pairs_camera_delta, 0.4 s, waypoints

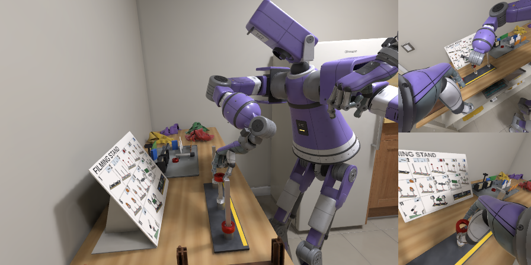R 73 151 763, -28 96 -4, -65 -16 74, 20, tips 14 22 124, 15 70 125, 6 45 63, -10 43 56. L 388 -51 574, 8 87 49, 100 -5 -7, 29, tips 15 -16 124, 15 -78 125, 7 -43 74, -10 -40 66. Base. Camera 1283, -6 -97 -25

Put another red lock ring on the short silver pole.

R: position x=+0 y=+9 z=+3 rotation rx=+0.0 ry=+0.5 rz=+0.1 grip=-15 thumb thumb_x=+3 thumb_y=+20 thumb_z=-5 index index_x=+2 index_y=-19 index_z=-5 middle middle_x=+0 middle_y=-1 middle_z=+1 ring ring_x=+0 ring_y=-1 ring_z=+1 | L: position x=+0 y=+0 z=+0 thumb thumb_x=-1 thumb_y=+1 thumb_z=+0 index index_x=+0 index_y=+0 index_z=+0 middle middle_x=+0 middle_y=+0 middle_z=+0 ring ring_x=+0 ring_y=+0 ring_z=-1 | base forward=+0 left=+0 turn_left=+0.0
